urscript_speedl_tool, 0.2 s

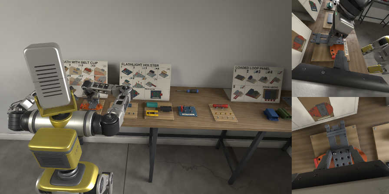R -369 880 1083, 1 94 33, 100 0 -1, 56. L -480 829 1055, 81 56 -17, -21 0 -98, 0. Base. Camera 916, 2 60 80, 100 -4 0

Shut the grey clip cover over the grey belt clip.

speedl(in_tool([-0.004, 0.000, 0.012, -0.01, 0.00, 0.05]), a=5) # right
rq_move(138) # right
speedl(in_tool([0.000, 0.000, 0.000, 0.00, 0.00, 0.00]), a=5) # left
rq_move(255) # left
set_base([0.000, 0.000, 0.00])
